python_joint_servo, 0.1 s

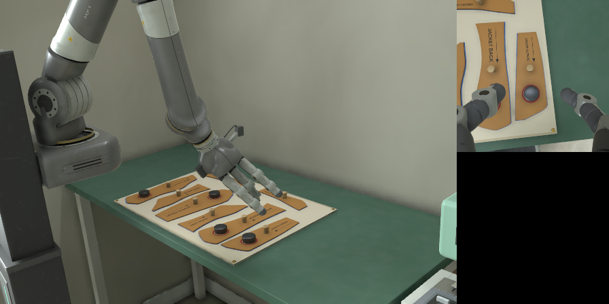R joints 53 27 8 145 -42 -26 103, 419 -223 152, 51 -3 -86, -5 -100 1, 75, tips 0 -49 176, 30 124 157, 0 48 178, -30 125 157. Torso joints 865. Base. Camera -289 -1217 660, 53 79 -31, 81 -58 -8
arm.servo_j([0.920, 0.470, 0.145, 2.530, -0.735, -0.452, 1.796])
arm.gripper.move(0.075)
arm.move_thumb(0.000, -0.049, 0.176)
arm.move_index(0.030, 0.124, 0.157)
arm.move_middle(0.000, 0.048, 0.178)
arm.move_ring(-0.030, 0.125, 0.157)
torso.move(0.865)
base.move(0.000, 0.000, 0.000)

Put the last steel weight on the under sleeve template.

finish()
